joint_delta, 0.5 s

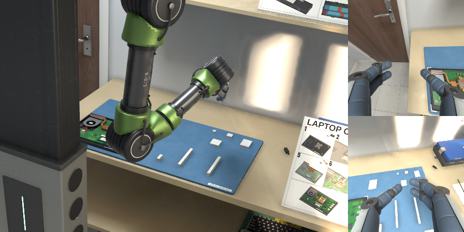R joints 24 -14 131 51 -88 64, 493 -277 1121, 73 -8 -68, -8 -100 3, 15, tips 0 -17 146, 12 16 146, -12 15 147. L joints 38 -12 131 50 -103 51, 456 355 1113, 70 15 -70, 2 -98 -19, 60, tips 0 39 146, 12 -38 147, -12 -38 146. Torso joints 785. Base. Camera -997 -737 1854, 82 33 -47, 41 -91 7

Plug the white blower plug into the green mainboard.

R500500500500500500501t500500500i500500501m500500500 L534493490566567572501t500500500i500500500m500500500 B500500500
